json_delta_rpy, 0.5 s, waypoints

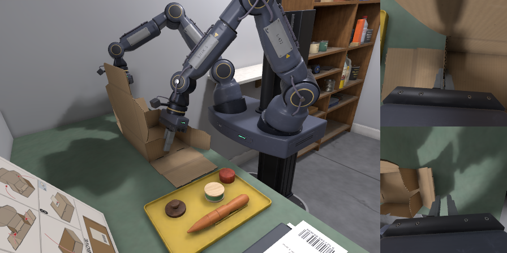R 492 -368 884, 5 24 -97, 3 -97 -24, 15. L 497 17 818, 40 1 -91, 1 -100 0, 2. Base. Camera 767 624 1205, -47 -77 -43, -83 55 -6

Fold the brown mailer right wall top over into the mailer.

{"right": {"position": {"x": -1.8, "y": 48.3, "z": 37.1}, "rotation": {"roll": 2.0, "pitch": -2.2, "yaw": -0.7}, "grip": 0.75}, "left": {"position": {"x": -1.1, "y": -1.7, "z": -3.4}, "rotation": {"roll": -0.2, "pitch": 0.8, "yaw": -0.6}, "grip": 0.00}, "base": {"forward": 0.0, "left": -0.2, "turn_left": 0.0}}
